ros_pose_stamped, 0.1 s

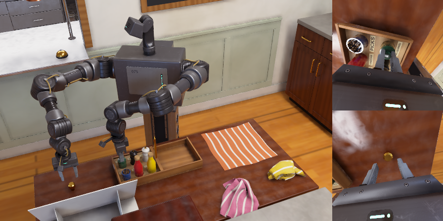R 584 -300 92, 0 0 -100, 49 -87 0, 54. L 419 -92 86, 0 0 -100, -87 -49 0, 16. Base. Camera 1634 423 1272, -80 -18 -57, -19 98 -4
right_pose: {position: {x: 0.5840, y: -0.3003, z: 0.0920}, orientation: {x: 0.967, y: 0.254, z: -0.001, w: 0.001}}
right_gripper: {position: 0.0542}
left_pose: {position: {x: 0.4191, y: -0.0920, z: 0.0857}, orientation: {x: 0.864, y: -0.504, z: 0.000, w: 0.000}}
left_gripper: {position: 0.0159}
base: {forward: 0.0000, left: 0.0000, turn_left: 0.000}

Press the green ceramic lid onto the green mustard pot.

left_pose: {position: {x: 0.4193, y: -0.0921, z: 0.0811}, orientation: {x: 0.864, y: -0.504, z: 0.001, w: 0.000}}
left_gripper: {position: 0.0061}
